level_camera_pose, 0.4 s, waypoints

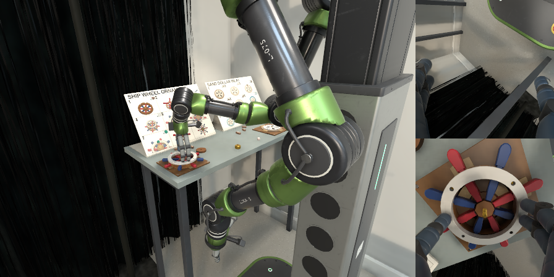R -119 378 857, -1 100 -1, 33 0 -94, 89, tips 0 -53 146, 12 53 147, -12 52 147. L 36 607 631, 22 72 66, -41 68 -61, 126, tips 0 75 145, 12 -74 147, -12 -74 147. Base. Camera 1225, -1 35 94, 100 4 0
R470594464499600499533500406089t500500500i500500500m500500500 L509652408522572566459568439126t500500500i500500500m500500500 B500500500

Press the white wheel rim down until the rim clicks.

R471599464499600499532499405074t500507500i500494500m500494500
